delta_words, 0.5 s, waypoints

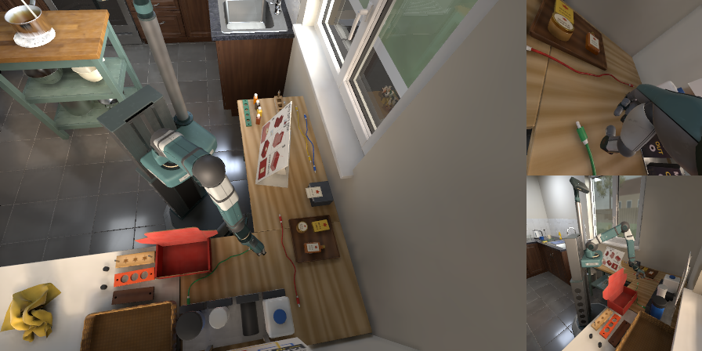R 32 1202 190, -8 99 -11, 83 0 -56, 13, tips 17 28 106, 17 67 108, 6 43 74. Base. Camera 2037, 6 89 44, 100 -6 0

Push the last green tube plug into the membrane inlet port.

R left 11 down 66 away 17 tipaway 4 cw 8 tipright 3 close 1t500500500i500500500m500500501 B500500500
